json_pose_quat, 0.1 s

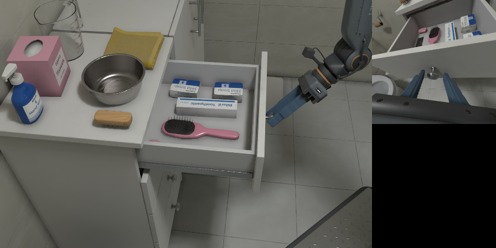R 464 177 47, 27 70 -66, 65 -64 -42, 56. Camera -72 830 898, 57 -38 -73, -59 -81 -5
{"arm": {"position": [0.464, 0.177, 0.047], "rotation": [0.323, -0.867, -0.277, -0.260], "gripper": 0.056}}

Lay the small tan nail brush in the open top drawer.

{"arm": {"position": [0.459, 0.165, 0.072], "rotation": [0.317, -0.869, -0.280, -0.255]}}
